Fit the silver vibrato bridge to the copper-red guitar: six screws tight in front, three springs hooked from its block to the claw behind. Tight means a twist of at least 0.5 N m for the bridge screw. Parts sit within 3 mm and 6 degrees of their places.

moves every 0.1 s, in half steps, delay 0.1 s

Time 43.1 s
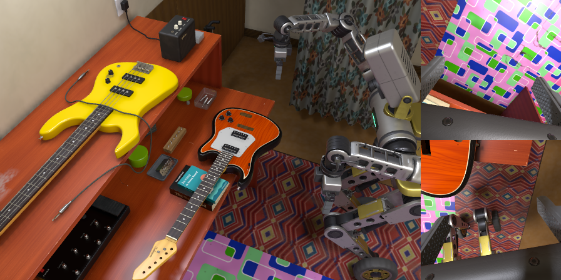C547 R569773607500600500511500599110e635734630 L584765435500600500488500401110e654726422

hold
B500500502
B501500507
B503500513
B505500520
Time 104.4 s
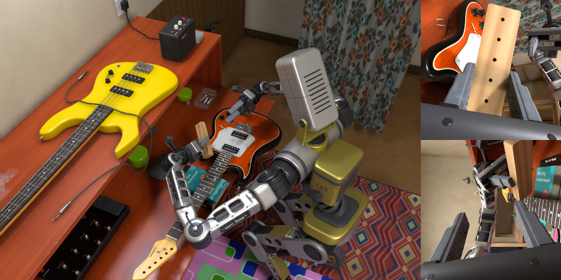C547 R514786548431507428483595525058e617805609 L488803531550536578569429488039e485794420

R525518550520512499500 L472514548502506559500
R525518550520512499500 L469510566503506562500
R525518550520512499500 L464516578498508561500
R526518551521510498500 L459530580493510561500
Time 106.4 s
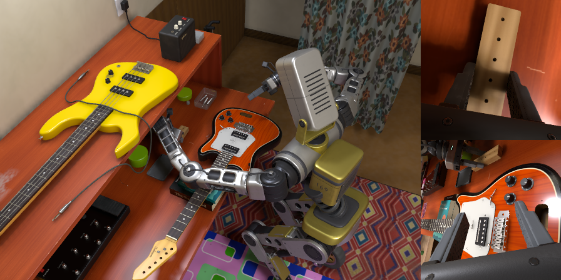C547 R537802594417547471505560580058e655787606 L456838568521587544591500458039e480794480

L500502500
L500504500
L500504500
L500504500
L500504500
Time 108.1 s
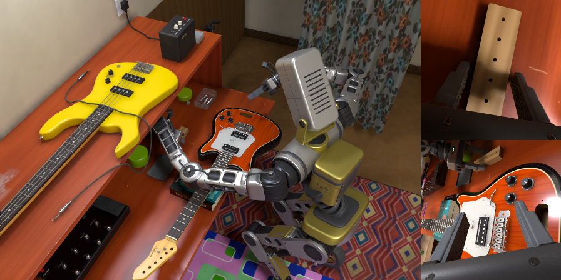C547 R537802594417547471505560580058e655787606 L456840568520587544591500459053e480794480

L500494500
L500486500
L503478503502502504500
L509474505505502510500
L526476505509500522500
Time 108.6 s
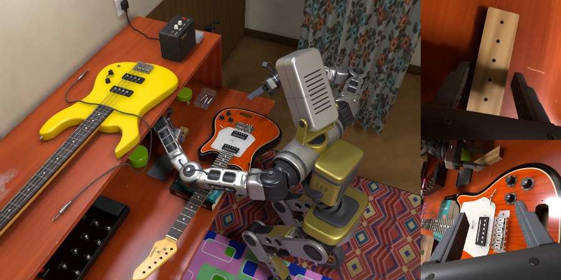C547 R537802594417547471505560580058e655787606 L456837568519587545591501458053e480793480

L543476501514500532500
L564466499516500536500
L572452504514504538500
L543440536497516541500
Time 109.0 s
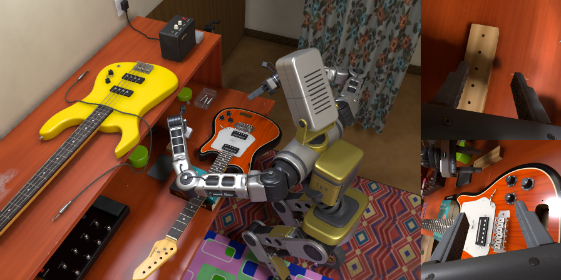C547 R537802594417547470505560580058e655787606 L465831568500585552588525460053e477793469

L509436568478526542500
L517438567465536535500
L546444539460544526500
L581458501462550511500
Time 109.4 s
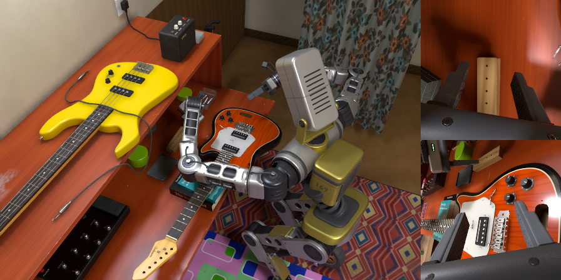C547 R537802594417547471505560580058e654787606 L471818579484588544569542441053e479782484

L605474469466554499500
L614488447471552490500
L616496436475550485500
L614500429477548484500
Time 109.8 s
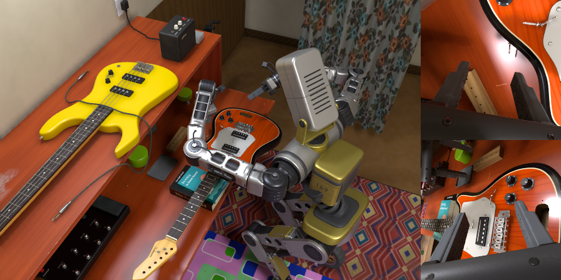C547 R537802594417547471505560580058e654787606 L489811576492596527542527413053e483775492

L612502426480550484500
L599506428480556490500
L578508436480560498500
L532506462479554514500e511466515
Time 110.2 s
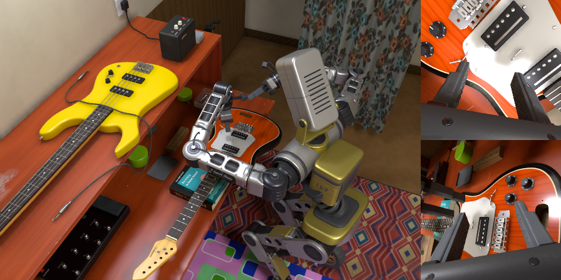C547 R537802594417547470505560580058e655787606 L515812559510599508502508400053e483776491

L488508489484544526500e516434518
L479520499491526519500e510458509
L490534499
L499538499
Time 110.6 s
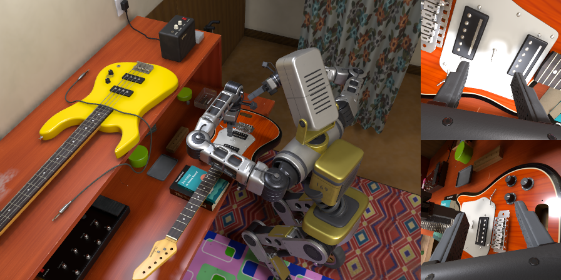C547 R538802594417547471505560580058e655787606 L517814555497600495470494405053e485768494

L500534497
L500520500
hold
L500500500
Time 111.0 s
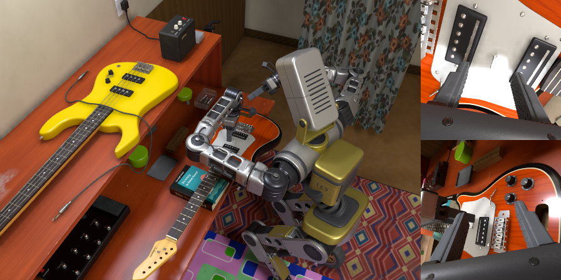C547 R537802594417547471505560580058e655787606 L517821554497600494470494405053e485771494

hold
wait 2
L499500499500502500460
L497502497500502500460
L499504499500502500470
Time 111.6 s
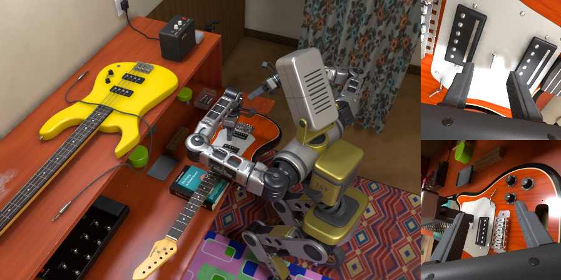C547 R537802594417547471505560580058e655787606 L517821554497600495470494405042e484771494

L500506500
L500512500
L499516499
L499518499
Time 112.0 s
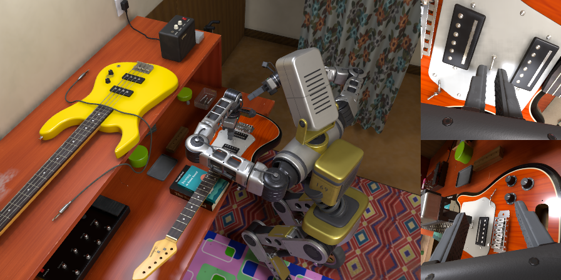C547 R537802594417547471505560580058e655787606 L516823554497600495469494405012e484772493

L499518499
L500514500
L500510500
L500506500
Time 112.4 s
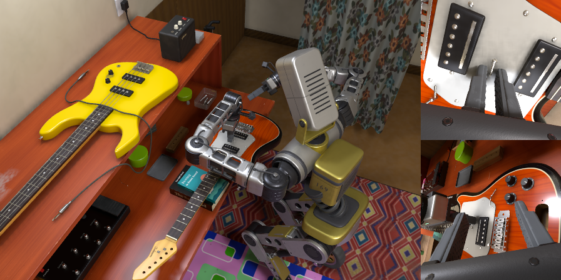C547 R537802594417547471505560580058e655787606 L516826554497600495469494405012e484774493

hold
L500502500
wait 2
R500500500500500500460 L500500500500500500488
R500500500500500500460
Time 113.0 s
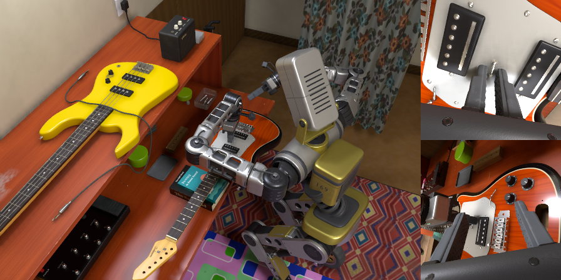C547 R537802594417547471505560580058e655787606 L516827554497600495469494405012e484774493

R500500500500500500460
R500500500500500500489
hold
hold
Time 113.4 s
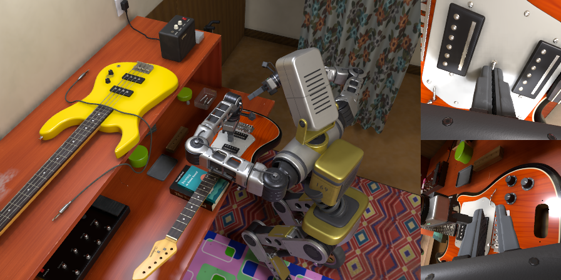C547 R537802594417547471505560580014e655787606 L516827554497600495469494405001e484774493

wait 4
L500498500
L500494500
R493496490 L500484500
R479490473 L500470500
R467486456 L494462500505488494500
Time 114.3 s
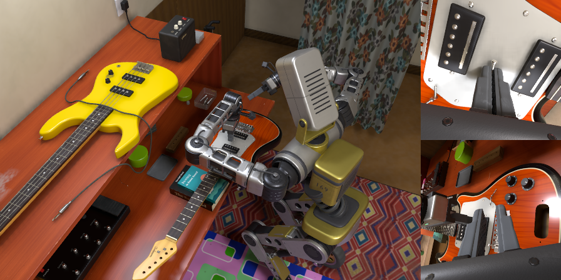C547 R537802594417547471505560580014e654787606 L516825554497600495469494405001e484773493

R460482446 L485464502516466485500
R456478438 L475470501522452479500
R450476430 L472476501520450475500
R446476429 L473476503517450472500
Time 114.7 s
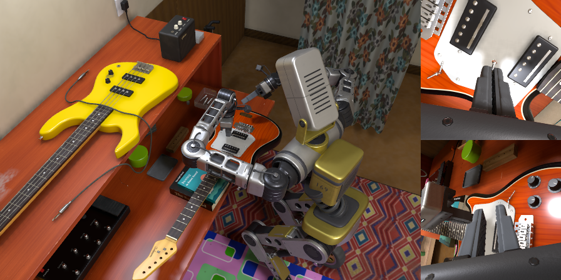C547 R529798582417547470505560580014e643790610 L513818554506600505490506401001e480772486

R446476426 L472474501517448470500
R448480433e408500508 L472470501518448465500
R449488443e418498503 L470470500515448463500
R456498459 L469470501511448458500
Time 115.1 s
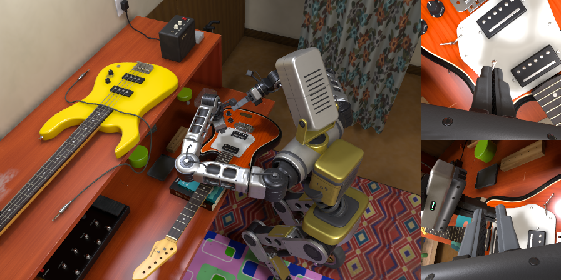C547 R517793567417547471505560580014e624792613 L507812554523594525531517406001e476776473

R465510476 L469468501508450456500
R471516487 L473472500507458460500
R473516491 L479478499506468467500
R481510494 L486488501503480479500
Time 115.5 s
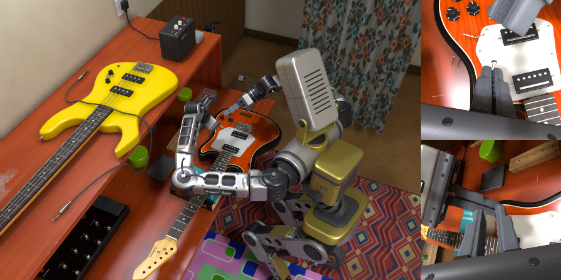C547 R509794560417547471505560580014e612793612 L501805554539582542567507426001e474780462

R491504498 L494494500
hold
hold
hold
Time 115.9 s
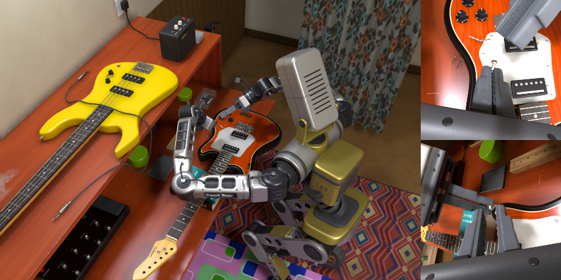C547 R506796559417547471505560580014e610794612 L499803554542577547573501432001e474782459

R493504496500500503500
R484508494
R477512492
R477512492
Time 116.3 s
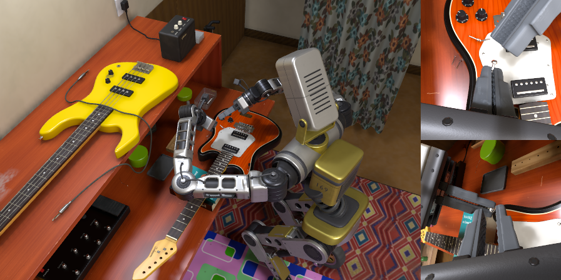C547 R504797558416546471504560580014e608795611 L499804554542577547573502432001e474782459

R480510492
R486508495
R491506498
R496504499
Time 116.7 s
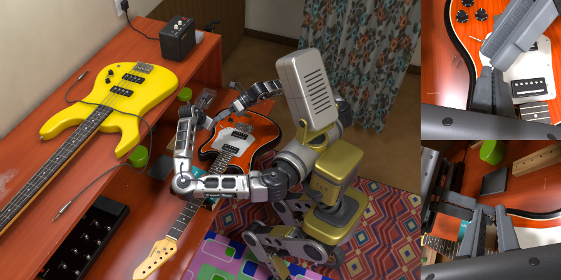C547 R500799557416546471504560580014e604797610 L499804554542578547573502432001e474782459

hold
hold
hold
R500500500500500500486
hold
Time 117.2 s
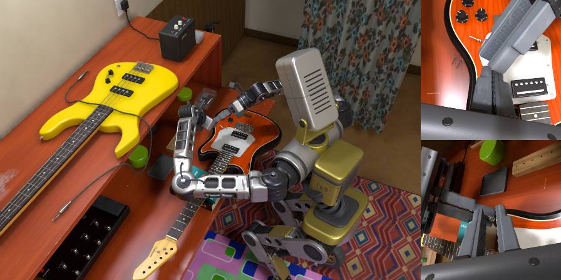C547 R499799557416546471504560580014e604797610 L499803554542578547573502432001e474782459

hold
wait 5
L500500500500500500512
hold
hold
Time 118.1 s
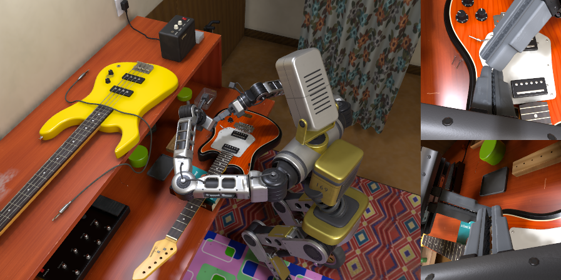C547 R499799557416546471504560580005e604797610 L499804554542578547573502432013e474782459

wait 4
L499498499
L497496497
L496494496
R501496501 L496492496
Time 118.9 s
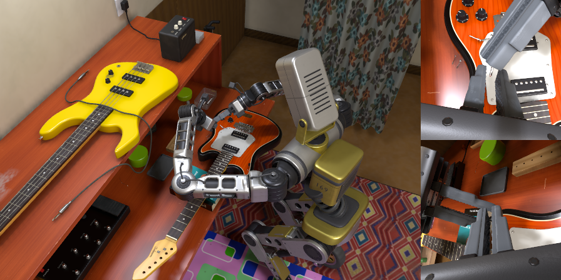C547 R499799557416546471504560580005e604797610 L499803554542578547573502432013e474781459

R503492506 L494490495
R516496512503502494500 L494486492
R533504520511506485500 L493484490
R552520523522510474500 L491482489e498484490
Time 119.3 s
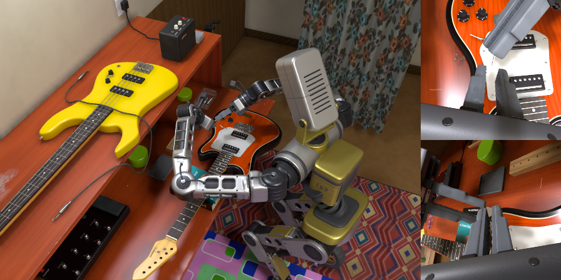C547 R502799559417549472507558581005e605796610 L497800552542577547573502432013e474781458

R570538527531516460500 L490482488
R578546528533518455500 L487476485
R576544529533516455500 L484470482
R575544528532516456500 L485472484
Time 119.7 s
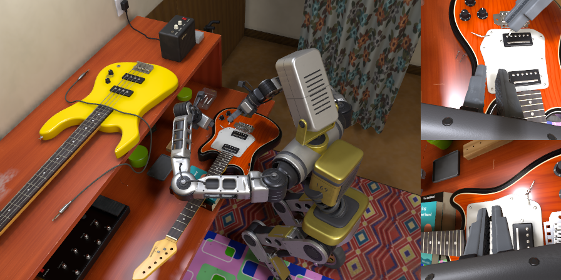C547 R517806565432574495530534589005e607788612 L494796549542577547573502432013e474778456

R575546525529514456500 L488480489
R563544520523512466500 L494490495
R540542512511506483500
R523538505
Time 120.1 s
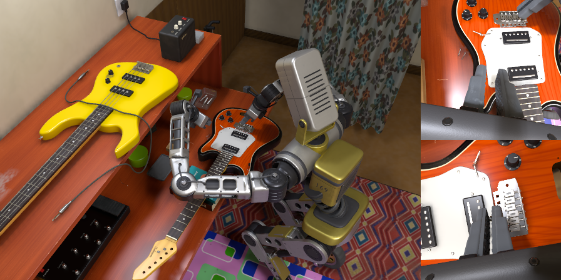C547 R531816570454587516544507590005e605782612 L493792547542577547573502432013e474776455

R513530501
R508518500
hold
hold
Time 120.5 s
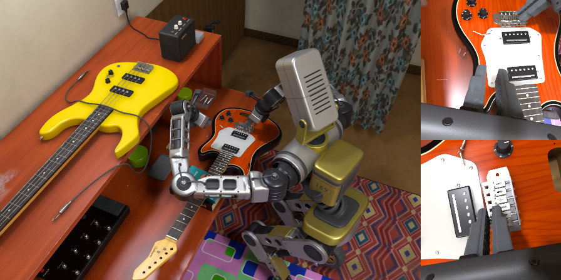C547 R534821570455588516544506590005e608785613 L493792547542577547573502432013e474776455

hold
R500502500503500500500
R499504499504500501500
R499504499504500501500
R500506500
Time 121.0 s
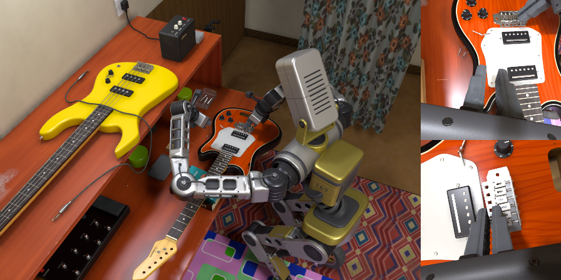C547 R534822570455588517544505590005e607785613 L493792547542577547573502432013e474776455

R500506500
R500506500
R500504500
R500504500
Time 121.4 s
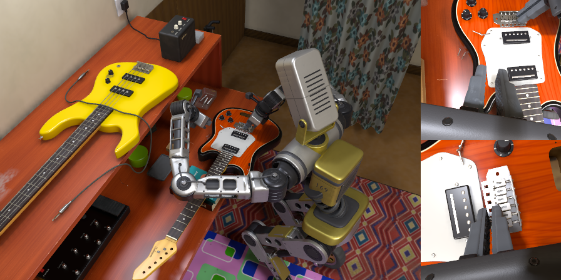C547 R534823570455587518544504590005e607786612 L493792547542578547573502432013e474776455

R500504500
R500504500
R500504500
R500506500
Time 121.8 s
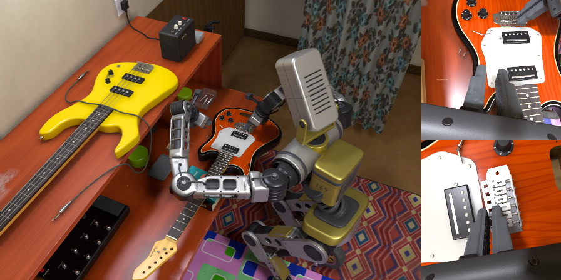C547 R534824570455587518544504590005e607786612 L493792547542577547573502432013e474776455

hold
R500504500
R500502500
hold
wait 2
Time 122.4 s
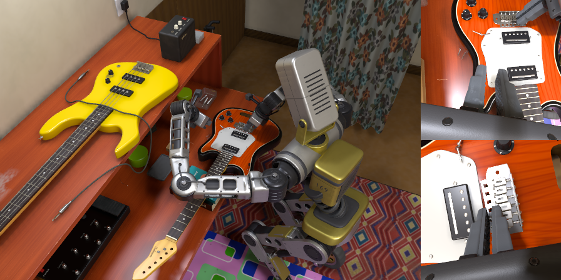C547 R534824570455587518544504590005e607787612 L493792547542577547573502432013e474776455

hold
R500502500500500500510
R500502500500500500509
hold
hold
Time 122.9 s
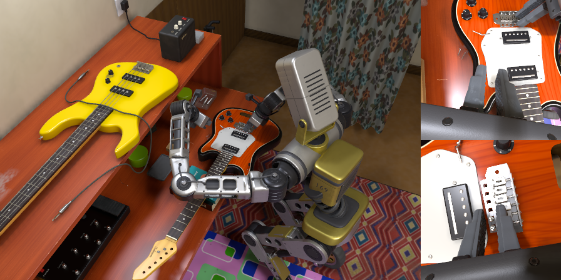C547 R534825570455587518544504590014e607787612 L493792547542578547573502432013e474776455

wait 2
L500502503500502503500
R500498500 L505510513502514513500
R500494500 L511518524503530527500
R500492500 L514526535504544537500
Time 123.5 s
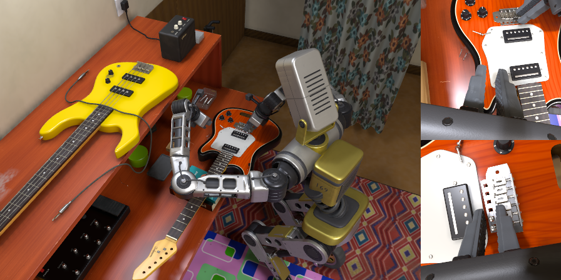C547 R534824570455587518544504590014e607787612 L493794549540580545568507427013e474776456

R501490501 L516530539503554541500
R501490501 L516534542502558542500
R501490501 L517532543500560541500
R500490500 L519532542497562538500
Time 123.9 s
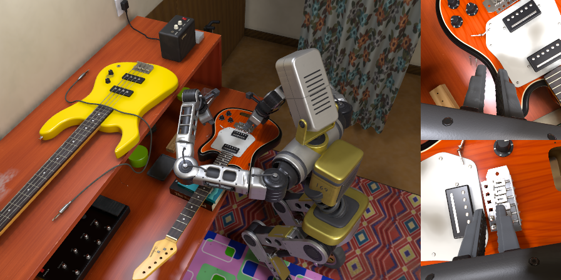C547 R534822570455587518544504590014e607786612 L497800558530590532528523407013e475774470

R501486501 L517532540496562537500
R506476505493498499500 L516530539496558531500
R513466509487494499500 L514526538494556527500
R516464512484492499500 L516528539490560526500
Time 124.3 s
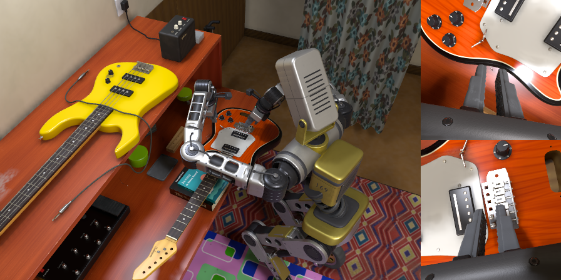C547 R535818571455588515543507590014e608784613 L500807567517597517478521405013e481772486

R516466512484494499500 L517530540487564526500
R515468511484494499500 L517530540485566522500
R515466511484494499500 L516530539484564520500
R516466512484494499500 L511534532486554515500
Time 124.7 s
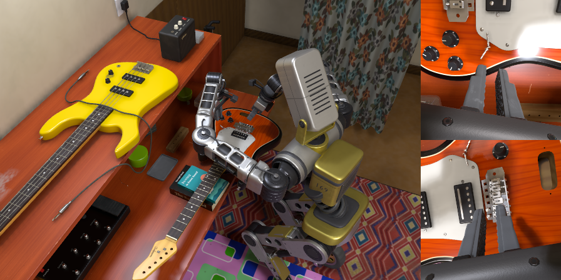C547 R538810573455589502538517591014e617782614 L504813575504600501433504426013e490771502

R516468509484494499500 L509536522491538510500
R512476508487494499500 L502536510495518506500
R509482505491496498500 L500532503499506501500
L499520499
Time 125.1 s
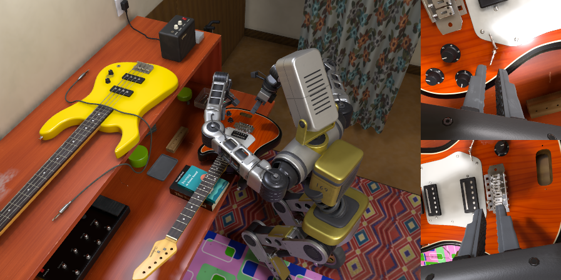C547 R541804575456589491534527590014e624781614 L505821579497600494418494443013e499772511

hold
R500500500
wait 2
L500512500500504500500
L500524500500506500500
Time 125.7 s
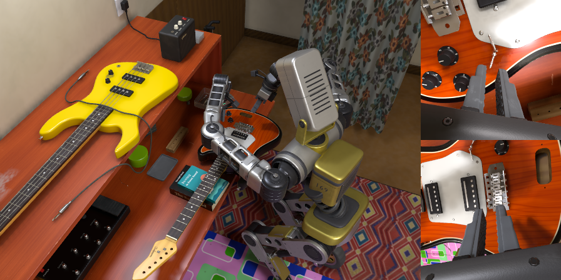C547 R542803575456589490534527590014e624780614 L505823579497600495418495444013e498773511

L500526497500504500500
L500520497
L500514500
L500508500
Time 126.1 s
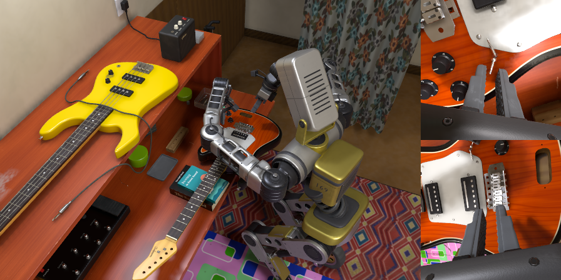C547 R542803575456589490534527590014e624780614 L505827579497600495416495446013e497776510

L500506500
hold
hold
hold
